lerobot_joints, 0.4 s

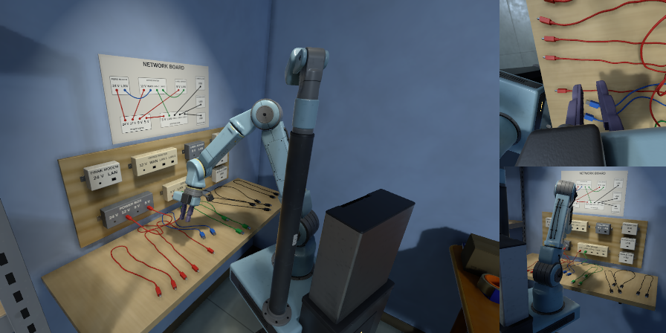R joints -18 19 25 122 15 45 -108, 328 320 993, -21 36 -91, 88 47 -2, 19. Torso joints 505. Base. Camera -395 556 1496, 76 -54 -36, -56 -83 6
{"j1.pos": -18.1, "j2.pos": 19.2, "j3.pos": 25.3, "j4.pos": 122.3, "j5.pos": 15.2, "j6.pos": 44.5, "j7.pos": -108.4, "grip.pos": 26, "t1.pos": 505.2, "forward.pos": 0.0, "left.pos": 0.0, "turn_left.pos": 0.0}

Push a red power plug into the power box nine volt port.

{"j1.pos": -23.8, "j2.pos": 24.9, "j3.pos": 30.7, "j4.pos": 120.0, "j5.pos": 3.2, "j6.pos": 52.1, "j7.pos": -126.2, "grip.pos": 26, "t1.pos": 505.5, "forward.pos": 0.0, "left.pos": 0.0, "turn_left.pos": 0.0}
